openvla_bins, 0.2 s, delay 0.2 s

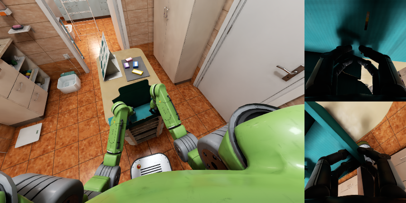R 33 80 770, 0 55 84, 96 23 -15, 9, tips 18 -13 143, 18 12 143, -18 14 143, -18 -8 141. L -180 92 788, -5 18 98, -91 40 -12, 14, tips 18 15 147, 18 -15 146, -18 -14 146, -18 14 146. Base. Head -14 57. Camera 1602, 0 -54 -84

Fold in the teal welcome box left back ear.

128 128 128 128 128 128 0 128 128 128 128 128 128 128 128 128 128 128 128 129 127 129 128 128 128 30 128 128 128 128 128 128 128 128 128 128 128 128 128 128 128 128 128
